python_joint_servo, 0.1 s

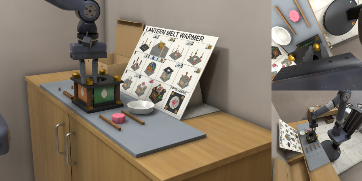R joints 13 21 98 0 62 88, 431 -82 126, 0 0 -100, -98 18 0, 26. Torso joints 530. Base. Camera -37 -1075 414, 53 80 -29, 84 -55 1
arm.servo_j([0.219, 0.360, 1.709, 0.001, 1.076, 1.531])
arm.gripper.move(0.026)
torso.move(0.530)
base.move(0.000, 0.000, 0.000)

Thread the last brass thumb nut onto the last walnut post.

arm.servo_j([0.219, 0.361, 1.709, 0.003, 1.075, 2.034])
arm.gripper.move(0.014)
